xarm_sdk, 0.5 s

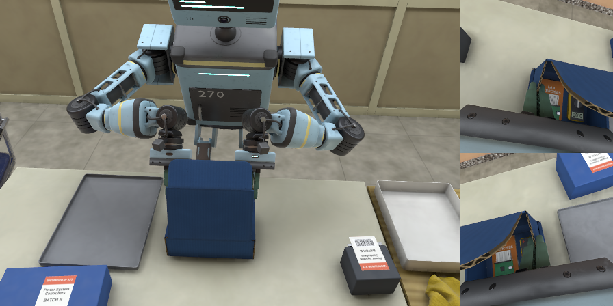R 563 -128 194, 59 1 -81, 1 -100 0, 2. L 560 107 195, 59 0 -81, -1 -100 0, 2. Base. Camera 1314 71 934, -78 -3 -62, -5 100 1
right.set_servo_cartesian([563.2, -128.4, 194.2, -180.0, -36.3, 0.8])
right.set_gripper_position(17)
left.set_servo_cartesian([560.0, 106.7, 194.9, -179.9, -36.3, -0.7])
left.set_gripper_position(17)
base.move(0.0, 0.0, 0.0)

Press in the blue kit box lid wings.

right.set_servo_cartesian([521.6, -122.4, 141.0, -173.8, -64.5, -8.6])
right.set_gripper_position(0)
left.set_servo_cartesian([518.9, 100.1, 142.7, -187.9, -64.2, 10.4])
left.set_gripper_position(0)
base.move(0.1, 0.0, 0.0)
